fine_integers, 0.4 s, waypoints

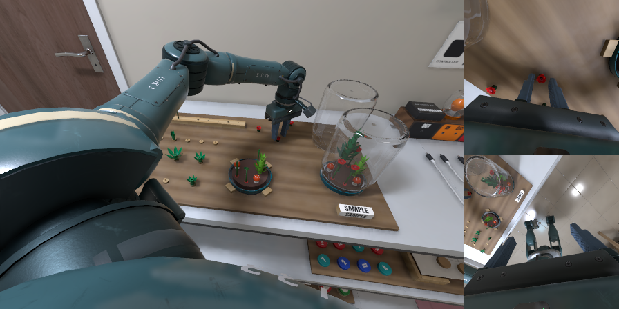R 408 -85 1274, 0 0 -100, 0 -100 0, 110. L 579 347 863, 1 0 -100, -96 27 -1, 29. Base. Head 47 44. Camera 85 60 1296, 49 52 -70, 73 -69 0
40787,-8480,127358,31415,-4,-3,11000,57871,34662,86281,-18930,25002,-62,2901,0,0,0,8161,7701

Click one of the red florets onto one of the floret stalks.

40791,-8480,127355,31415,-5,-4,11000,57851,34643,85050,-18930,24996,-55,2901,-15,2,1,8155,7698
